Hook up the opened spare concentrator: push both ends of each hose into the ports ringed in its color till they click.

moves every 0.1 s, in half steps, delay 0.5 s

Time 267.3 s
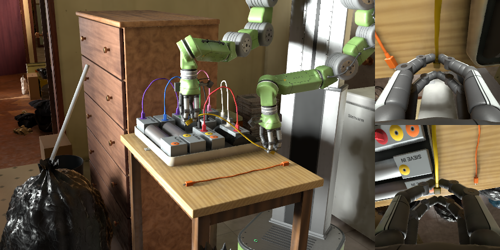C518 R501612611500600500527500404003t519490646i518509646m482506646r482494646e550553671 L584649634511599503473500596001t518507647i518490647m482494646r482504645e651570648

R459488511502524468500t500513494i500481491m500483491r500516491 L411430491497526533500
R474482517501524470500t500515493i500479489m500481490r500518490 L419422502498526532500
R487474520499524472500t500513494i500482491m500484492r500516492 L426416510499524530500
R497476526499524472500t500508497i500488495m500490496r500509496 L431414517501524528500
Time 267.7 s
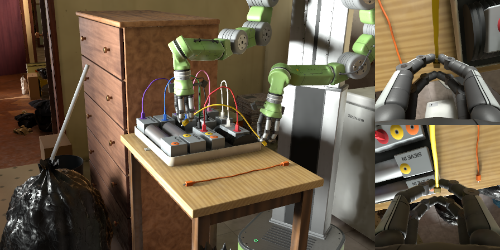C518 R496613611508600502521500402003t519490646i518509646m482506646r482494646e543548667 L575638630480598496481500598001t518507647i518490647m482494646r482504645e661570650

R505476529498524470500 L431414522502526527500e461500487
R513478536496526469500 L431416527505526527500
R521484547494528465500m500489495 L430428534506528528500
R530494562491530463500t500511495i500485493m500487493r500513494 L432446541508530529500
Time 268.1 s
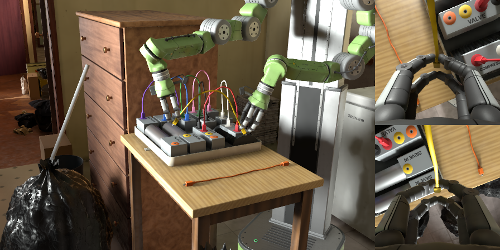C518 R487611613530595502504500400002t519491646i518509646m482505646r482495645e527538662 L555624627458591500499500600001t518507647i518490647m482494646r482504645e656570649

R535514576488532463500t500512495i500482492m500484492r500515493 L445490541507530526500
R534536583490530467500t500514493i500480490m500482490r500517491 L462544532508526522500
R530546572493522474500t500516492i500477488m500480489r500520489 L482580519506518515500
R519540550494514485500t500514494i500480490m500482491r500517491 L494578508505510509500
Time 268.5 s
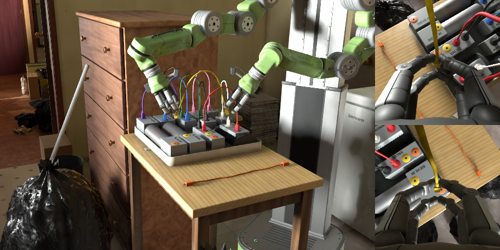C518 R488607618549587493487500401003t519490647i518509646m482506646r482494646e519532665 L539607632442581510517500599001t518507647i518490647m482494646r482504645e649570647

R510526526498508493500t500508497i500487495m500490496r500510496 L500552500502506504500
R505512509 L504524498500502503500
Rm500489495 L506508499
Rt500509496
